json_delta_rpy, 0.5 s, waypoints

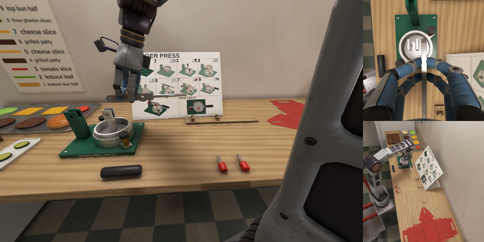R 760 185 151, 9 29 -95, 96 -28 1, 3, tips 18 -8 146, 18 11 146, -18 11 146, -18 -9 146. Base. Head -21 31. Camera 333 158 291, 80 -31 -51, -36 -93 0

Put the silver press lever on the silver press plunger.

{"arm": {"position": {"x": 4.3, "y": 101.1, "z": 6.0}, "rotation": {"roll": 2.4, "pitch": -0.5, "yaw": -0.4}, "grip": 0.00, "thumb": {"thumb_x": 0.0, "thumb_y": 23.0, "thumb_z": -13.0}, "index": {"index_x": 0.0, "index_y": -34.9, "index_z": -22.3}, "middle": {"middle_x": 0.0, "middle_y": -34.9, "middle_z": -22.4}, "ring": {"ring_x": 0.0, "ring_y": 35.3, "ring_z": -23.8}}, "base": {"forward": -0.1, "left": -0.4, "turn_left": 0.0}}
